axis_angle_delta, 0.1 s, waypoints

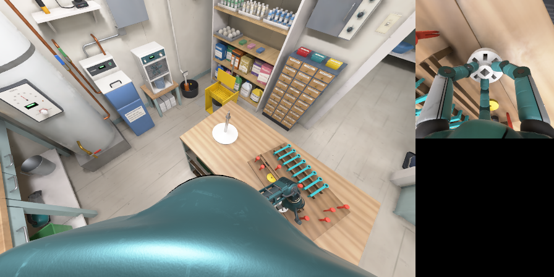R 253 -394 837, -3 -6 -100, 41 91 -7, 30, tips 0 -22 153, 20 12 153, -21 12 153. Base. Head 8 58. Camera 98 10 1693, 52 7 -85, 14 -99 0

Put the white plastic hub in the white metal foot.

position: 0.9 1.1 4.0; rotation: -0.84 -0.25 -0.48 0.3; gripper: 1.1; thumb: 0.0 2.0 -0.9; index: -2.1 -1.2 -1.3; middle: 2.4 -1.3 -1.3
base: 0.0 0.0 0.0
